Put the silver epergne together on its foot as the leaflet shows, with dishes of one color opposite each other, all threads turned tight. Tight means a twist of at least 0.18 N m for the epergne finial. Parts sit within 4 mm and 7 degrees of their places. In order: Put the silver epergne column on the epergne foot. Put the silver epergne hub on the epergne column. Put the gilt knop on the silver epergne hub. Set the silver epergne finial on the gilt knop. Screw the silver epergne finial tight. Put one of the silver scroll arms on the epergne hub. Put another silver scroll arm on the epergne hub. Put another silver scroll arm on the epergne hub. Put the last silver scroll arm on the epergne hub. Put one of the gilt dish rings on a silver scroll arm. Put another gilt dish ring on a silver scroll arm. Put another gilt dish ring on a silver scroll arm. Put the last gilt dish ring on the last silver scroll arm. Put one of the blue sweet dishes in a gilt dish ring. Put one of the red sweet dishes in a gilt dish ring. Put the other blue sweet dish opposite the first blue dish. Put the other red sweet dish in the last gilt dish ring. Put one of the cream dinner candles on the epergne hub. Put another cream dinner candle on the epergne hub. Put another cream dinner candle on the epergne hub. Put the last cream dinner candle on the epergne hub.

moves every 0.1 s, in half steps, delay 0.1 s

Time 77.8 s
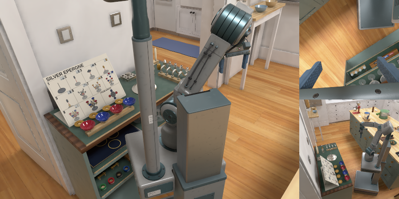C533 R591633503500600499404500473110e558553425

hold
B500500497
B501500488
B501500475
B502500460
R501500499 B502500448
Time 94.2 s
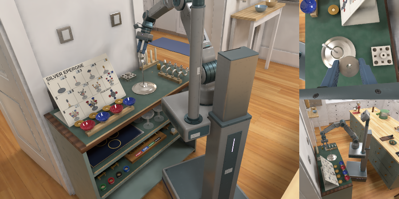C533 R475647613469589467429501570037e540560565

R506432418
R508462409
R505502433
R502528469
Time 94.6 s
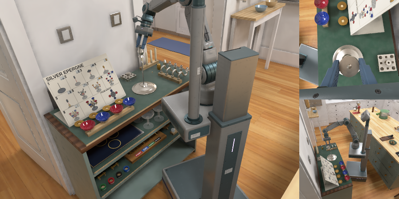C533 R476634597469589468429501570037e545552551

R500530494
hold
hold
hold
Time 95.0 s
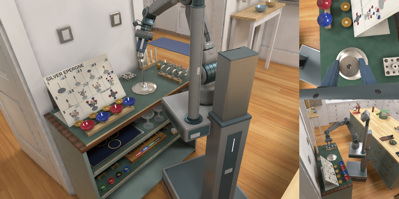C533 R476639593469589467429501570037e545551550

hold
R501502501
R501508501
R501510501
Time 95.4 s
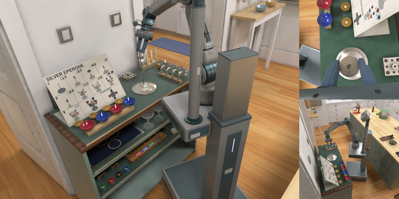C533 R476639593469589467429501570037e545551550

R500512500
R500510500
R500512500
R500512500
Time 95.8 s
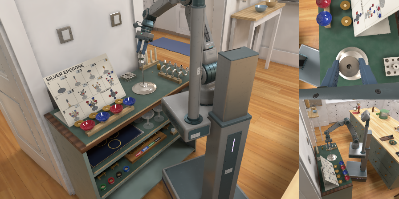C533 R476641594469589467429501570037e545552551

R501512499
R501510499
R501508501
R500498500
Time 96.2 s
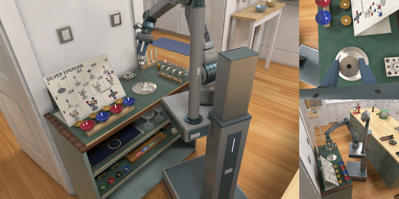C533 R476643593469589467429501570037e544552551

hold
hold
hold
hold
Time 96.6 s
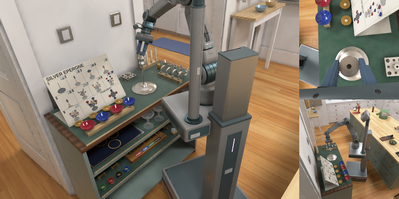C533 R476643593469589467429501570037e544552551

hold
R501500501500476500500
R503502500500452500500
R501504501500442500500
R501502499500450500500
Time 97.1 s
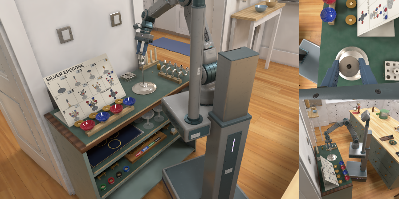C533 R477643593475589463419501558037e543554554

R501500499500488500500
R499500499500530500500
R500500500500554500500
R500502500500556500500
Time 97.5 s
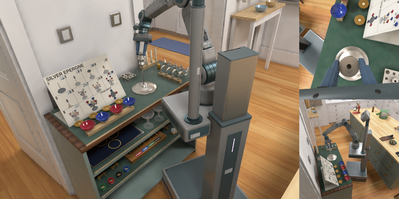C533 R476644593479589460413501549037e541555556

R499502501500536500500
hold
R501500501500502500500
R501500501
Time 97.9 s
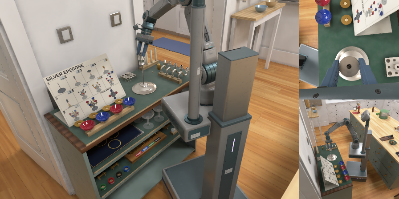C533 R476644593470590467429501570037e544552552

R501502501
R500522500
R500548500
R500576500
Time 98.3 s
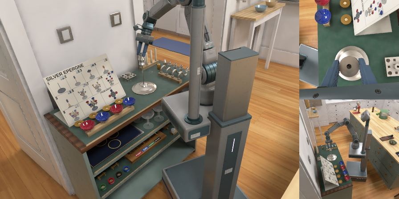C533 R476646594469590468429501570037e544553552

R500594500
R501604499
R501604501
R503596500
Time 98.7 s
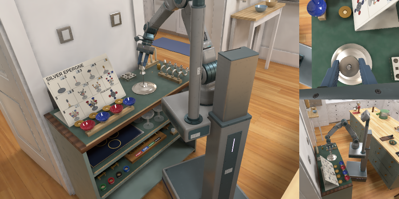C533 R476664593470589467429501570037e539557560

R503582500
R501556499
R500532500
R500514500501500499500
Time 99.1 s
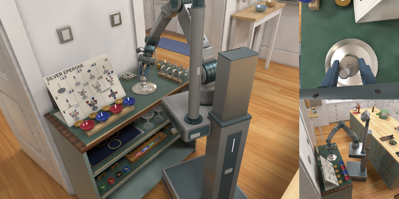C533 R476681593469589467429501570037e535564569

hold
hold
R500500500
hold
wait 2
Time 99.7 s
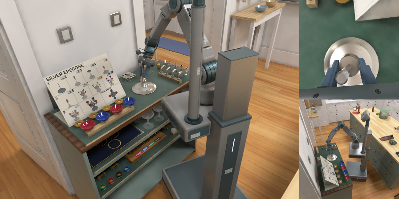C533 R476683593470590468429501570037e535565570

hold
hold
hold
hold
R500500500500500500523
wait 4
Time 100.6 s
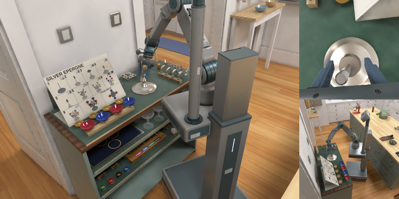C533 R476683593470590468429501570060e535565570

R500488500
R500468500
R500438500
R500410500
R500396506
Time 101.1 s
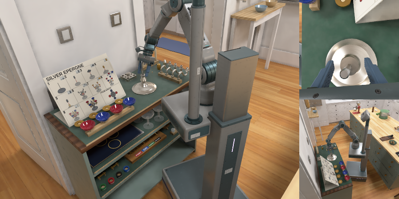C533 R476677593470590468429501570060e536562566

R499394516500498500500
R497432541506480497500
R494484571514454491486
R488534590521440487500
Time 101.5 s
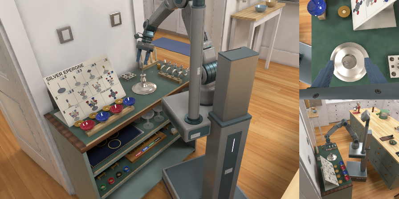C533 R476657597472591468426500567060e540557559

R479558596522438488500
R471566587522440491500
R459568582522442494500
R443568573523444496500
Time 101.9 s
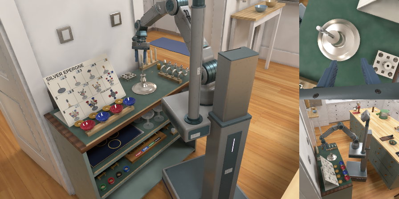C533 R473666615492596474405501530046e529569572

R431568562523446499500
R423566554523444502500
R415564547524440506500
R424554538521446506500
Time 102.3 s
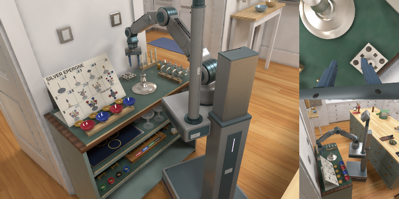C533 R460680629502599487400501491046e516585580

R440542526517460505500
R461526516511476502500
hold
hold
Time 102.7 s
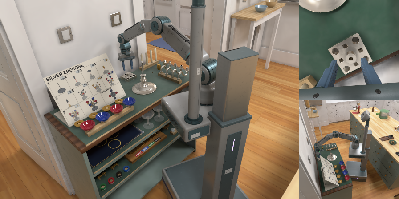C533 R448688635501600499407501463046e508596581

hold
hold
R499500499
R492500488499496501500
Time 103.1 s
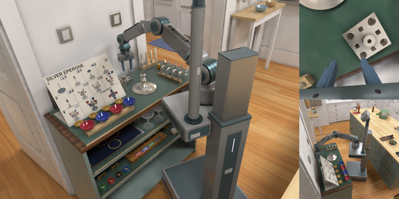C533 R447689635501600500408501462046e508596581

R486500474499490501500
R476498456500486500500
R470498447500486500500
R473498450500488500500
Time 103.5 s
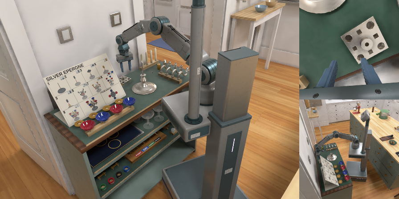C533 R445689631500600500410500457046e507595580

R482500464500490500500
R489500482
R494500492
hold
